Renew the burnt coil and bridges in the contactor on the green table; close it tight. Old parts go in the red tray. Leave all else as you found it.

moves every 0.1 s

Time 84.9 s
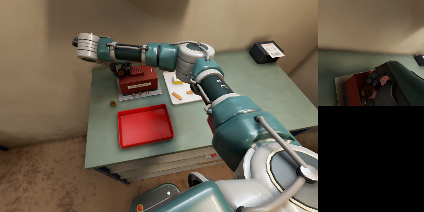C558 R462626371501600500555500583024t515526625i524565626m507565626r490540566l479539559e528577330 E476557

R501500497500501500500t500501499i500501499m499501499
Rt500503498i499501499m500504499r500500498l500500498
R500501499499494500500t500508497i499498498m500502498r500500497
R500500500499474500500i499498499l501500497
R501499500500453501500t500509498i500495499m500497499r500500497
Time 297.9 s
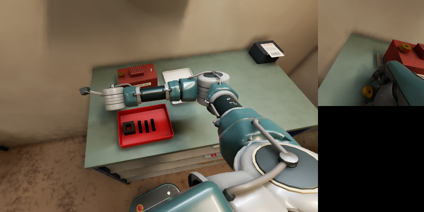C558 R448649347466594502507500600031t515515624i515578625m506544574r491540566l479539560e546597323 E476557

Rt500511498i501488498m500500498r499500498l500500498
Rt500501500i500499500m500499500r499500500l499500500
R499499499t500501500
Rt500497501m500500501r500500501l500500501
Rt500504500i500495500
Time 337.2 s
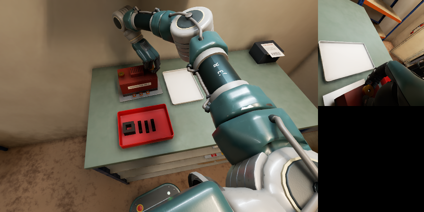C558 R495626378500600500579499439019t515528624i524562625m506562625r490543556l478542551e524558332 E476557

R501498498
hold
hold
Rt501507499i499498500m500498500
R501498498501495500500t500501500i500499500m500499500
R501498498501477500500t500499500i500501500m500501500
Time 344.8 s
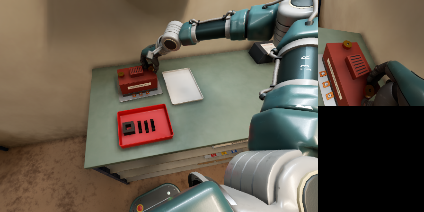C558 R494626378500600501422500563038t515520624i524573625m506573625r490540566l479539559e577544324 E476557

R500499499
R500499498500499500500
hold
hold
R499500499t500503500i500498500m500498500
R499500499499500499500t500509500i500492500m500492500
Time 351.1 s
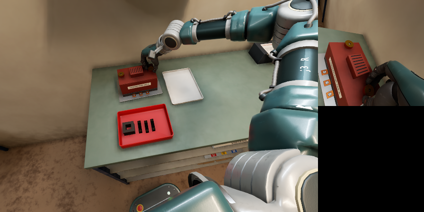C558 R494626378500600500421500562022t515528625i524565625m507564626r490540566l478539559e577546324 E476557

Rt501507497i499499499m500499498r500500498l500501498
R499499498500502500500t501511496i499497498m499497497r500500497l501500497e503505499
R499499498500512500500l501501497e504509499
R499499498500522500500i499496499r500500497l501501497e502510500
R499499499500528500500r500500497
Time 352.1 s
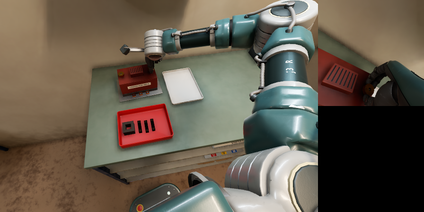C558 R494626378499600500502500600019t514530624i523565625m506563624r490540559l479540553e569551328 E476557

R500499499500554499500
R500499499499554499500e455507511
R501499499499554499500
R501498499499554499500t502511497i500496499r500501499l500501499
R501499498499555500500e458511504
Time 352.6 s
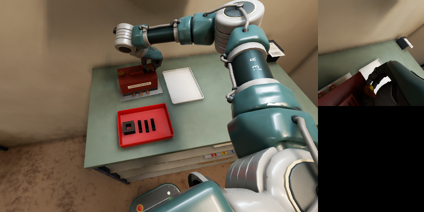C558 R495625379500600500584500554019t514529624i523564625m506563625r490541557l478541551e547554333 E476557

R501499498499555500500
R501499498499554499500r499502499e459503499
R502499498499554499500e459494498
R502498499500554500500e464498496
R502497499500548501500
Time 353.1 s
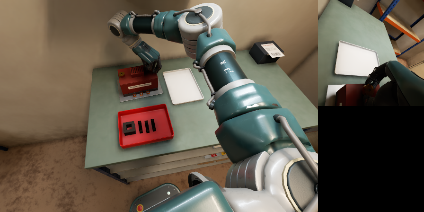C558 R496626378501600500592500460019t513529624i524563625m506562624r490543555l478542550e528556333 E476557

R502498499500528501500
R502498498500510500500
Rt504511497
hold
Rt503507498i499498499
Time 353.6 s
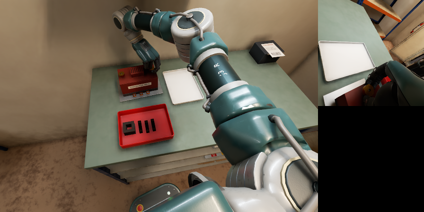C558 R496626378501600500579500438019t513529624i524563625m506562625r490543555l478542550e525558332 E476557

Rt501502500i500499500m500499500
R502498499500493501500t500499500i500501500m500501500
R501498499500474501500t500499500i500502500m500502500
R500499499500456500500t500499500i500503500m500503500e514483502
R499499498500448500500t500499499i500504500m500503500
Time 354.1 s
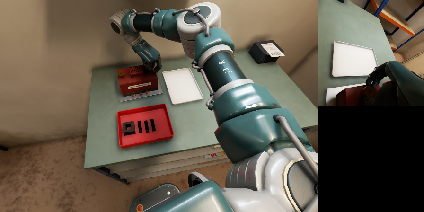C558 R496626378500600500595500469024t513525624i523565625m506564625r490543555l478542550e529555333 E476557

R499500497500447500500t500495499i500507500m500508500r500499502l500499501e526480501
R500500498500447500500t501494500i500507501m500508501r501496504l501497503
R499499499500447500500t502496501r500499505l500498504e530483499
R499499499500447500500r500499503l501498506
R499500498500447500500r500500506e538485495
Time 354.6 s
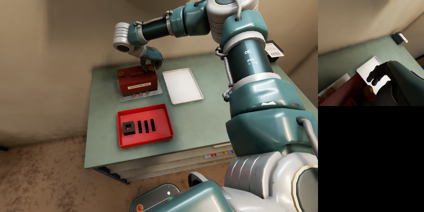C558 R495626379500600500579500562038t514519625i524573626m506573626r490541560l478539555e545545333 E476557

R499500498500447500500m501501500l501500504
R499500498500447500500r500500505e548501491
R499500498500447500500r500500502l500500502
R500499499501448501500
R499498500501449501500
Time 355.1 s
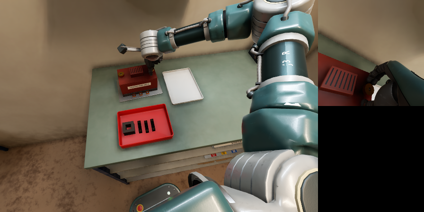C558 R494627378501600499502501600039t515520625i524573626m507574626r490540566l479539559e568544328 E476557

R499499499500452501500e527500489
R499500500500461501500
R499499500500469501500
R500499500500473500500
R500498500500476500500
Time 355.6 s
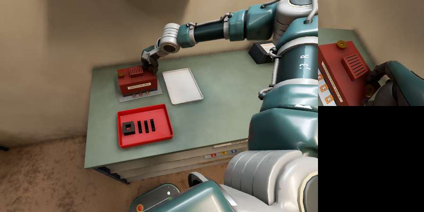C558 R494627378500600500430500572039t515520625i524573626m507574626r490540566l478539559e576543324 E476557

R500499500500485500500
R499500499
hold
hold
R499499497501500501500t500505500i500496500m500496500e503505499
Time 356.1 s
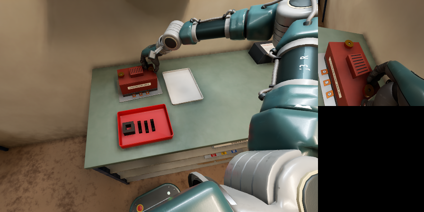C558 R494627378500600500421500562039t515520625i524573626m507574626r490540566l478539559e576544324 E476557

Rt500511500i500490500m500490500e504508499
Rt500513500i500488500m500487500
R500499498t501506499i500497499m500497499e502507500
Rt501509497i500497498m499498498r500500497l501501498e502507500
R499499498500501500500t501512496i499497498m499498498
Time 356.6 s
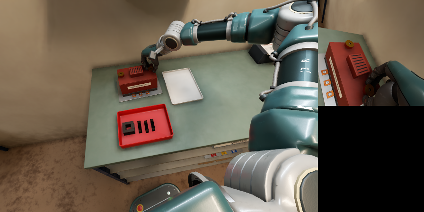C558 R494627378500600500421499562022t515528625i524565625m507565625r490540565l479539559e578547323 E476557

R499499498500511500500t501511497i499495499r500500497l501501497e501505500
R499499498500523500500m500496499r500500497e502510500
R499499498500529500500i499495499r500500497l500500498
R499499498500534500500t502511497r500500497l500500498
R499499498500541500500i499494498m500495498r500500497l500500498
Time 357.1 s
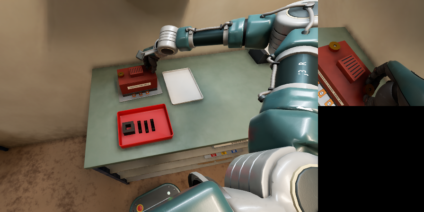C558 R494627378499600500446500584020t514530624i523564625m506564625r490540561l479540556e577550324 E476557

R500499499500547500500l500501498
R500499499500551500500r500501497l500501498e467502514
R500498498499553500500
R500498498499554500500m500496499l500501498e454501514
R501498498499554499500
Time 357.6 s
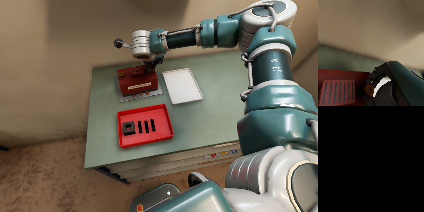C558 R494627378499600500540501591019t514530624i523564625m506564624r490541557l478541552e560552331 E476557

R501498498500554499500i499494499r499501499
R501498498500554499500
R502498498500553500500e460511504
R502498497499553500500
R502498497499553500500e462503500
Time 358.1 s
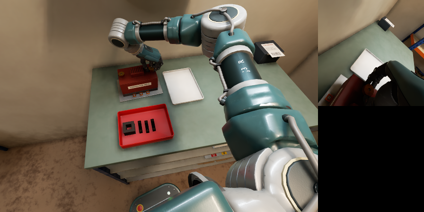C558 R495626378499600501599501517020t513529624i524563625m506564625r490542556l478542551e540557333 E476557

R502498497499552500500
R501497498500547500500t505512497m500498499r500501499
R502499499500542500500e471495497
R502498500500531500500i499496499e474484497
R502497501501516500500t507512497
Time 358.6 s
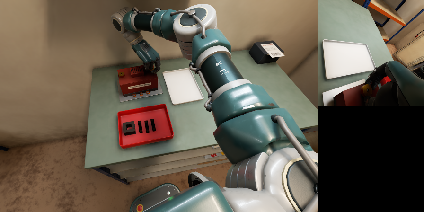C558 R495626377500600500581500442017t510529624i523563625m506561623r490543556l478542551e525556332 E476557

Rt509511498
Ri499495498
Rt510511498
Rt505506499i500497499
Rt500500499i500500501
R503499501501488500500t500499500i500501500m500501500
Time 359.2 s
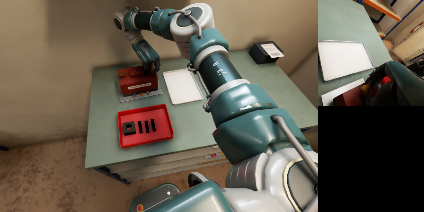C558 R495626377499600500579500439019t509528624i524564626m506561623r490543556l478542551e524556332 E476557

R503499501501467500500t500499500i500502500m500502500
R502499500501451499500t501499500i500503500m500503500e516479501
R500499498501446499500t501498500i500504500m500503500
R499500498501446499500t503494500i500508500m500509501r500500503l501498502e522478500
R499500498501446500500t504494500r500499503l500499502
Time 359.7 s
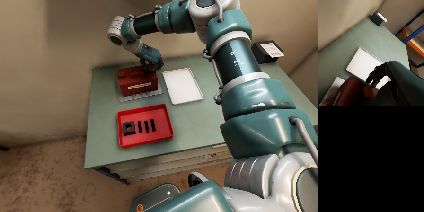C558 R496626378500600500599500514028t511524624i524568625m506566624r490543556l478541552e534545333 E476557

R499499498500458500500t504495500m500507501r500498507l501498505
R499499498500480500500t502499500r500499504l500500504
R499499499500495500500m500502501l500499503
Rr500500502l500500502
Rr500500502
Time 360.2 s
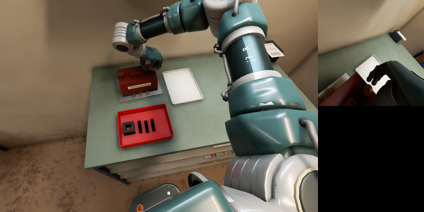C558 R495626378500600500586500551038t514520624i524573625m506573625r490541563l478540557e540542332 E476557

Rt501506500i500494500m500495500r500499504l501499503
R499500499t501512500i500489500m500489500
R498501500t501504500i500498500m500498500
R497501500t501511497i499495498m500495498r500500498l500501498
Rt500498500i500496500m500496500r500501500l500501500
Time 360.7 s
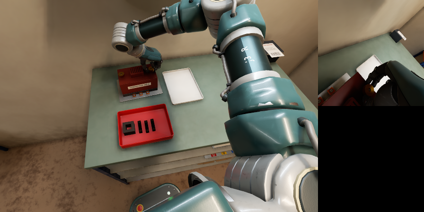C558 R494626378500600500586500550022t515529624i523566625m506566625r490540565l478539559e540542332 E476557

R499499499t500507499i500494499m500495499r500500499l500500499
R500499499500512500500t501514496i499492498m500493498r500500498l501500498
R499499499500533500500t503523493i498490497m499491496r500500497
R499499499500548500500t503522492r500500497l501501497
R500499498500554500500t506522492i499490497m499491496r500500497l501501498
